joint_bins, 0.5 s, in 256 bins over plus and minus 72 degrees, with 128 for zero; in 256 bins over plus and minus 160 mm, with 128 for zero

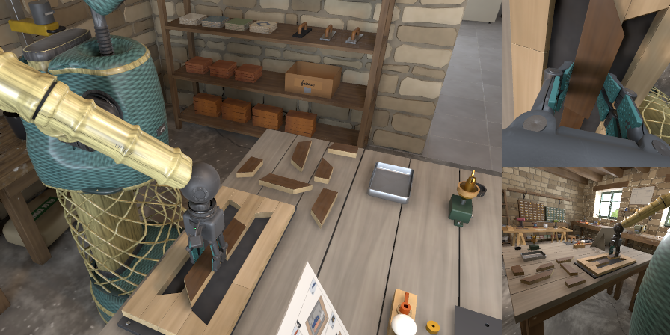R joints 167 44 -7 122 -56 -51 120, 555 -468 76, 0 0 -100, -99 14 0, 49. Torso joints 534. Camera 841 -1050 800, -23 78 -58, 96 27 -1

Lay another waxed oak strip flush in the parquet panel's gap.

126 127 128 129 127 131 129 84 128
